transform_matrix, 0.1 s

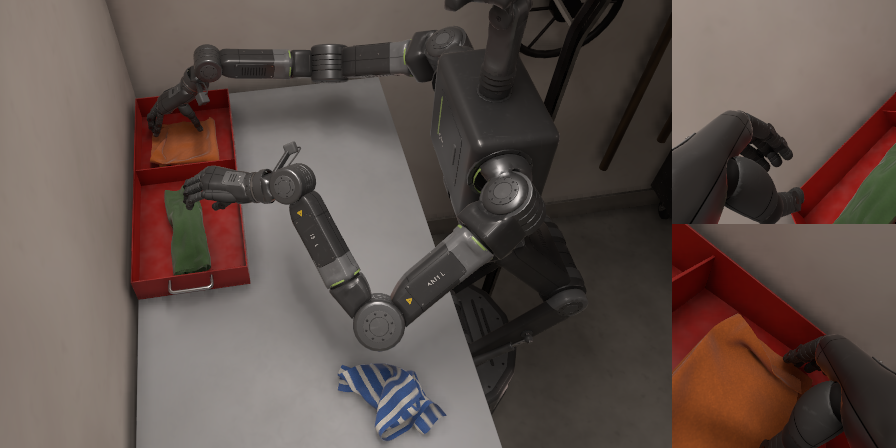R 689 -380 38, 3 1 -100, 100 1 3, 96, tips 15 -13 123, 21 102 125, 4 107 125, -13 107 122, -28 104 102. L 592 43 227, 50 -18 -85, -80 29 -53, 32, tips 15 -23 124, 21 -70 125, 4 -70 125, -12 -71 122, -27 -72 109. Base. Camera 457 925 1234, -9 -61 -79, -99 15 0
right matrix: -0.009 0.999 0.034 0.689 1.000 0.009 0.006 -0.380 0.006 0.034 -0.999 0.038; gripper: 0.096; thumb: 0.015 -0.013 0.123; index: 0.021 0.102 0.125; middle: 0.004 0.107 0.125; ring: -0.013 0.107 0.122; little: -0.028 0.104 0.102
left matrix: -0.345 -0.796 0.498 0.592 -0.939 0.293 -0.181 0.043 -0.002 -0.530 -0.848 0.227; gripper: 0.032; thumb: 0.015 -0.023 0.124; index: 0.021 -0.070 0.125; middle: 0.004 -0.070 0.125; ring: -0.012 -0.071 0.122; little: -0.027 -0.072 0.109
base: 0.000 0.000 0.000

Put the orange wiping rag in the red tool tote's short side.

right matrix: -0.009 0.999 0.050 0.689 1.000 0.009 0.004 -0.379 0.004 0.050 -0.999 0.044; thumb: 0.015 -0.012 0.123; index: 0.021 0.105 0.124; ring: -0.013 0.106 0.122
left matrix: -0.345 -0.796 0.498 0.592 -0.939 0.293 -0.182 0.043 -0.001 -0.530 -0.848 0.227; thumb: 0.015 -0.024 0.124; middle: 0.004 -0.071 0.125; little: -0.028 -0.072 0.109
